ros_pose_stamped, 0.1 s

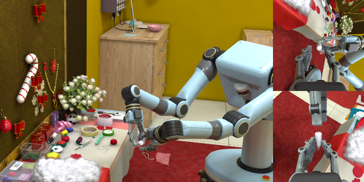R 739 -66 127, 17 54 -82, 98 -17 9, 19. L 749 -5 162, -7 -83 -56, -27 -52 81, 43. Camera 1718 1274 883, -56 -78 -30, -82 57 4
right_pose: {position: {x: 0.7388, y: -0.0655, z: 0.1273}, orientation: {x: -0.722, y: -0.626, z: -0.252, w: 0.156}}
right_gripper: {position: 0.0191}
left_pose: {position: {x: 0.7487, y: -0.0049, z: 0.1623}, orientation: {x: 0.872, y: -0.138, z: 0.033, w: 0.468}}
left_gripper: {position: 0.0432}

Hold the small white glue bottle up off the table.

right_pose: {position: {x: 0.7389, y: -0.0657, z: 0.1273}, orientation: {x: -0.722, y: -0.626, z: -0.252, w: 0.156}}
right_gripper: {position: 0.0000}
left_pose: {position: {x: 0.7464, y: -0.0167, z: 0.1558}, orientation: {x: 0.872, y: -0.139, z: 0.027, w: 0.468}}
left_gripper: {position: 0.0386}
